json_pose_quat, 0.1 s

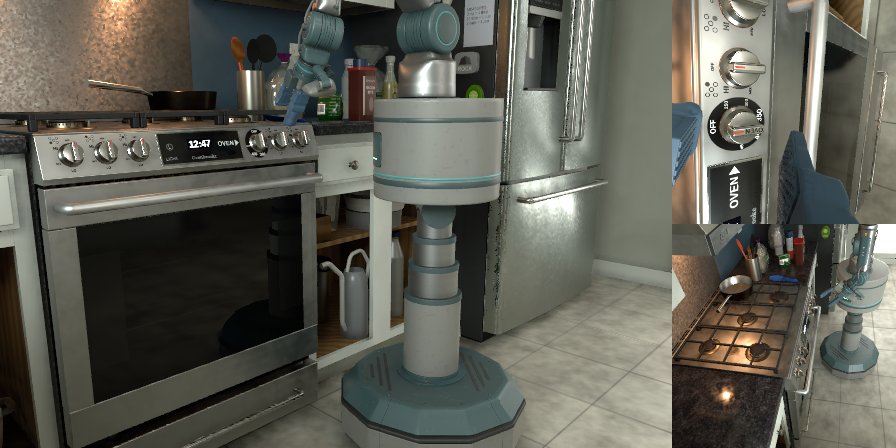R 388 111 666, 37 -50 -79, -36 70 -61, 58. Camera 247 1567 704, 2 -98 -21, -100 -2 -1
{"arm": {"position": [0.388, 0.111, 0.666], "rotation": [0.121, -0.240, 0.914, -0.304], "gripper": 0.058}}

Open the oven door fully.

{"arm": {"position": [0.394, 0.118, 0.610], "rotation": [0.138, -0.271, 0.890, -0.340]}}
